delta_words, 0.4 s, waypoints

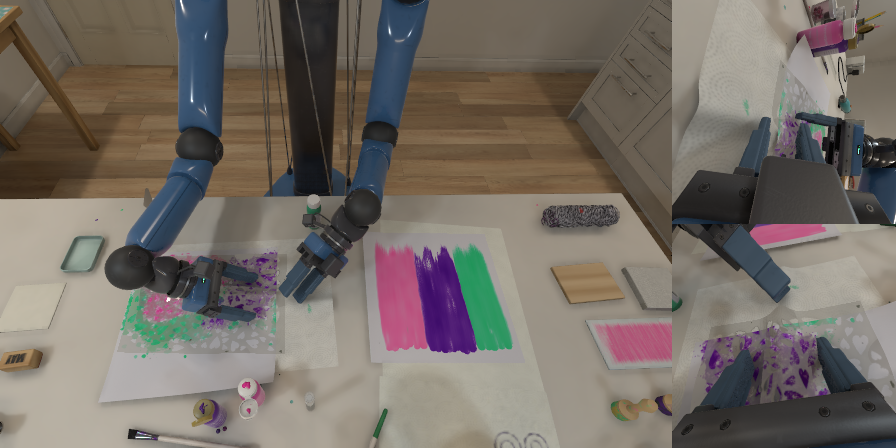R -154 666 292, 77 63 6, 8 0 -100, 76. L -61 648 296, -62 48 -62, -59 -81 -5, 33. Camera 687, 3 81 59, 100 -4 0

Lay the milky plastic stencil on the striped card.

R down 1 tipaway 0 close 3 L left 15 down 4 near 1 tipnear 1 tipleft 2
